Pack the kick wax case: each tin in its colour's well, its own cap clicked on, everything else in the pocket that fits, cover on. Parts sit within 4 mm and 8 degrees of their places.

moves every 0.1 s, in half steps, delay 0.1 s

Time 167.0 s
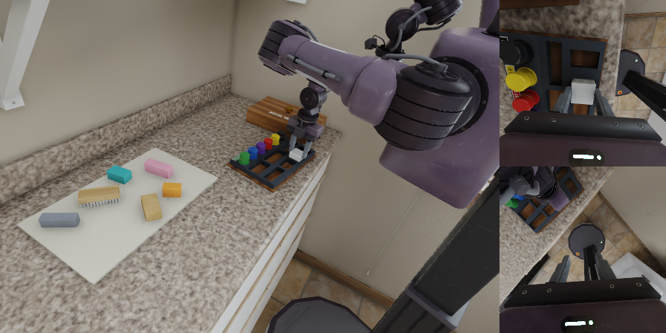C536 R591575432500600500595500531048e655479466 L561637462500600500579500439043e524537406

L500506496
L500504496
hold
hold
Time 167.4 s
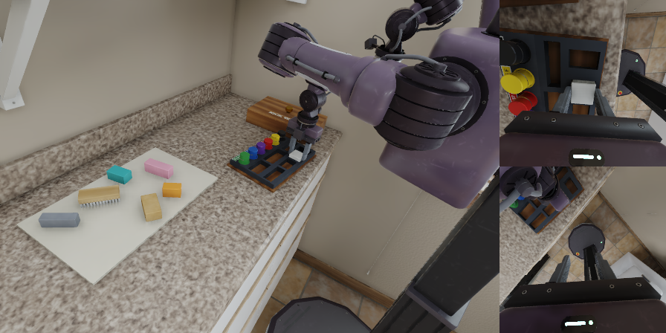C536 R591575432500600500595500531048e655479466 L561638462500600500579500439043e524537406

L501500497500500500510
L501500497500500500506
hold
hold
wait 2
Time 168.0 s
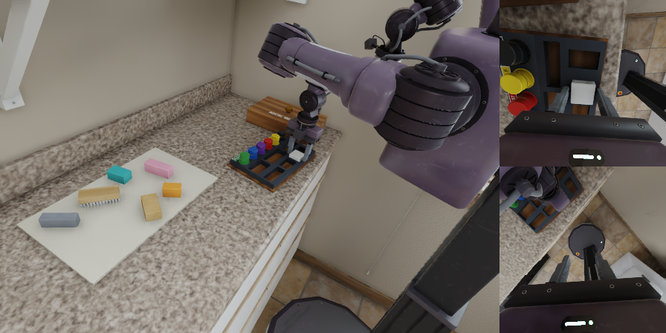C536 R591576432500600500595500531048e655479466 L561638462500600500579500439053e524538406

hold
hold
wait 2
L499478498
L494456497500502500500
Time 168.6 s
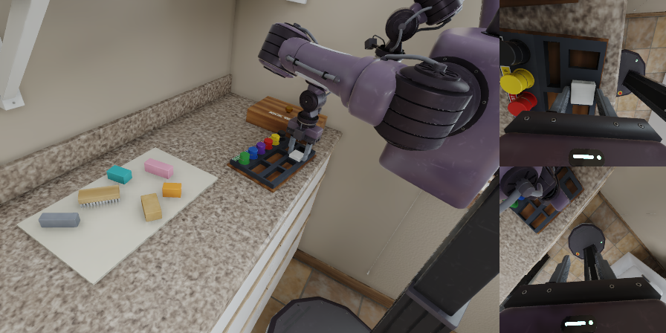C536 R591575432500600500595500531048e655479466 L561638462500600500579500439049e524538406

L468446485500506500500
L439448473500512500500e456458464
L416464469500520500500e452460455
L403484465500530500497
